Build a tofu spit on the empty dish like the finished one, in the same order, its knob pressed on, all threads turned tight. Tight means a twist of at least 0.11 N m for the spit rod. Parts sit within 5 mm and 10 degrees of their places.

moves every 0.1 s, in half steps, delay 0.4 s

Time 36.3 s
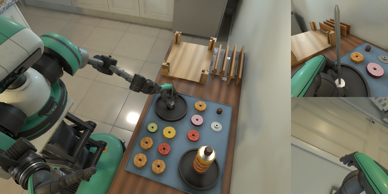C555 R468596262598482498500510401096t515488623i521606624m504606625r487607622l472604602e417687292 L523699385543582462433500425020t518480625i515433626m506457574r490459566l478461560e436694446

Lt501501501
hold
hold
L477498477t500501500
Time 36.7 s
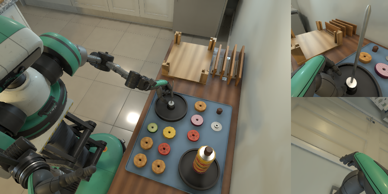C555 R468595263598482498500510401096t515488623i521606624m504606625r487607622l472604602e417687292 L519699390544582463436500424014t514473624i515432625m506456574r490459566l478461560e433693451

L462498455
L486498455
L522498469
L537500471
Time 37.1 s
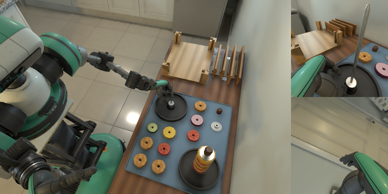C555 R468596262598482498500510401096t515488623i521606624m504606625r487607622l472604602e417688292 L519699390544582463435500424015t515474625i515432625m506456574r490459566l478461560e433693451

L536502467
L539502493i502508499e519492491
L536500528i502509499e507486519
L510496543i500503500
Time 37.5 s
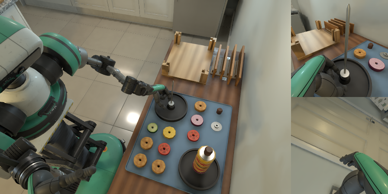C555 R468596262598482498500510401096t515488623i521606624m504606625r487607622l472604602e417687292 L516699383544582464436500423018t515475625i514428626m506456574r490459566l478461560e435696445

L480500535i499500500
L468498534t498497499
L466498535t497494499i500499500
L460498503t497491498
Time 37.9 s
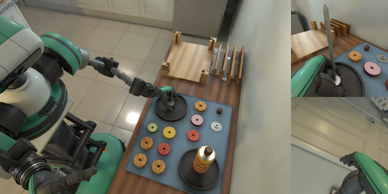C555 R468596262598482498500511401096t515488623i521606624m504606625r487607622l472604602e417687292 L524699382544582463436500424015t515475625i516432625m506457574r490459566l478461560e439694443

L459500467t499494499
L488500457t500499500e516508472
L522498465t501501501e528502470
L537498471e532500468
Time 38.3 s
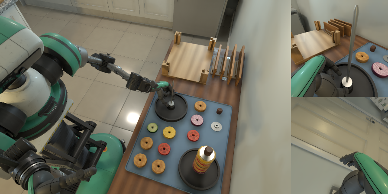C555 R468596262598482498500511401096t515488623i521606624m504606625r487607622l472604602e417687292 L519699388544582463435500424019t515478625i515432625m506456574r490459566l478461560e433694450

L536500469t500501500
L540502495i501508499
L536500526i501509499
L509498541i500503500
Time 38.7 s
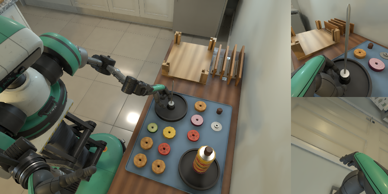C555 R468596262598482498500510401096t515488623i521606624m504606625r487607622l472604602e417687292 L516699383544582464436500423017t515474624i514428626m506456574r490459566l478461560e435695446

L478498535i499500500
L468498534
L466498535t497494499i500499500
L460498503t498492499e484498518
